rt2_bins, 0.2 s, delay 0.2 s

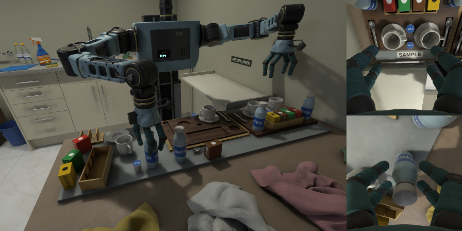R 533 -208 95, 0 0 -100, 95 32 0, 45, tips 19 -31 132, 19 30 131, -19 30 131, -19 -30 131. L 390 398 222, 0 0 -100, -5 -100 0, 79, tips 19 48 131, 19 -47 132, -19 -48 131, -19 48 131. Base. Camera 984 -259 420, -86 25 -45, 30 95 -4

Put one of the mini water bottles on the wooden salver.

0 128 128 128 128 128 128 176 128 132 128 128 125 128 128 125 128 128 132 128 128 128 128 128 128 128 74 128 128 128 128 128 128 128 128 128 128 128 128 128 128 128
